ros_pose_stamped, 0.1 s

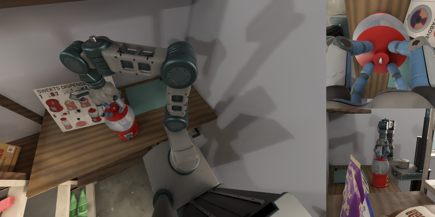R 375 239 265, 0 0 -100, 75 -66 0, 49, tips 0 -33 157, 33 0 157, 0 35 157, -34 0 157. Base. Camera 5 135 706, 51 -22 -83, -39 -92 0
pose: {position: {x: 0.3753, y: 0.2394, z: 0.2646}, orientation: {x: -0.912, y: -0.411, z: 0.002, w: 0.000}}
gripper: {position: 0.0488}
thumb: {thumb_x: 0.0000, thumb_y: -0.0330, thumb_z: 0.1569}
index: {index_x: 0.0334, index_y: 0.0000, index_z: 0.1570}
middle: {middle_x: 0.0000, middle_y: 0.0348, middle_z: 0.1573}
ring: {ring_x: -0.0344, ring_y: 0.0000, ring_z: 0.1573}
base: {forward: 0.0000, left: 0.0000, turn_left: 0.000}

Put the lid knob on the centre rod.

pose: {position: {x: 0.3754, y: 0.2394, z: 0.2648}, orientation: {x: -0.912, y: -0.411, z: 0.001, w: 0.000}}
gripper: {position: 0.0545}
thumb: {thumb_x: 0.0000, thumb_y: -0.0357, thumb_z: 0.1568}
index: {index_x: 0.0371, index_y: 0.0000, index_z: 0.1564}
middle: {middle_x: 0.0000, middle_y: 0.0368, middle_z: 0.1575}
ring: {ring_x: -0.0374, ring_y: 0.0000, ring_z: 0.1573}
